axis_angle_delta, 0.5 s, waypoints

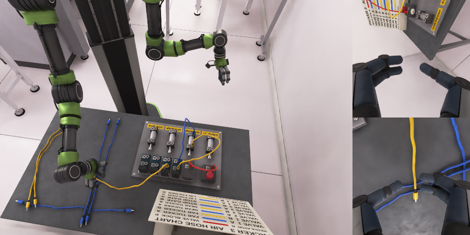R 558 -280 48, 17 7 -98, 68 -73 7, 31, tips 0 -25 129, 12 23 131, -12 23 131. L 384 480 245, 87 -17 -47, -44 21 -88, 31, tips 0 24 129, 12 -24 130, -12 -24 130. Base. Camera 922 -51 1073, -46 22 -86, 39 92 2

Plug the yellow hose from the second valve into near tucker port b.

right position: 1.5 0.1 -3.5; rotation: -0.50 0.85 0.16 4.1; gripper: 3.0; thumb: 0.0 0.1 0.1; index: 0.0 0.1 0.0; middle: 0.0 0.1 0.0
left position: 0.0 0.0 0.0; gripper: 3.1; thumb: 0.0 0.0 0.0; index: 0.0 0.0 0.0; middle: 0.0 0.0 0.0
base: 0.0 0.0 0.0
